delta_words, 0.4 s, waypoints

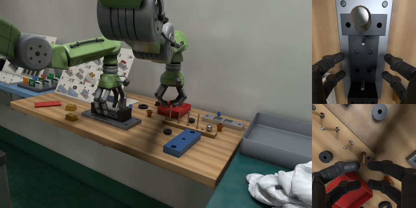R 77 317 929, 0 100 0, -97 0 -24, 10, tips 18 -13 131, 18 13 130, -18 13 131, -18 -13 131. L -165 341 924, 1 100 1, -52 1 -85, 70, tips 19 43 146, 18 -43 147, -18 -43 146, -18 43 147. Base. Camera 388, 2 32 95, 100 -7 0

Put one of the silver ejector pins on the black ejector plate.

R right 0 tipaway 0 close 10t500505500i500495500m500495500r500505500 L tipaway 0 close 1t500500500i500500500m500500500r500501500 B500500500
